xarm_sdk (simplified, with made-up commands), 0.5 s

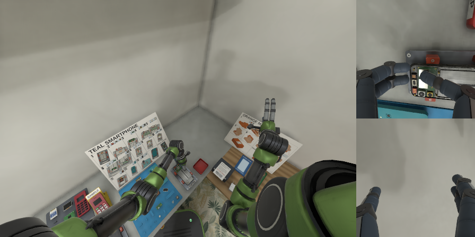R 499 -539 1274, 87 -46 20, -3 34 94, 126, tips 0 -75 146, 12 74 147, -12 74 147. L 476 -73 784, 13 7 -99, -87 -46 -15, 16, tips 0 16 127, 12 -17 131, -12 -17 130. Base. Camera 109 -12 1707, 68 -9 -73, -13 -99 0
right.set_servo_cartesian([499.2, -539.0, 1273.9, 78.2, 16.4, 58.8])
right.set_gripper_position(850)
right.move_thumb(0.0, -74.9, 145.6)
right.move_index(11.5, 73.7, 146.7)
right.move_middle(-11.5, 73.7, 146.7)
left.set_servo_cartesian([475.8, -72.6, 784.3, -171.3, -0.2, -62.2])
left.set_gripper_position(106)
left.move_thumb(0.0, 15.7, 127.1)
left.move_index(11.5, -17.1, 130.9)
left.move_middle(-11.5, -17.2, 130.3)
base.move(0.0, 0.0, 0.0)

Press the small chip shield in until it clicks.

right.set_servo_cartesian([501.3, -539.3, 1273.1, 78.3, 16.5, 58.8])
right.move_thumb(0.0, -74.8, 145.6)
right.move_index(11.5, 73.6, 146.8)
right.move_middle(-11.5, 73.6, 146.7)
left.set_servo_cartesian([467.1, -65.9, 804.0, -171.7, 0.2, -68.2])
left.set_gripper_position(77)
left.move_thumb(0.0, 12.6, 126.8)
left.move_index(11.5, -12.1, 128.9)
left.move_middle(-11.5, -13.2, 129.3)
base.move(0.1, 0.0, 0.0)
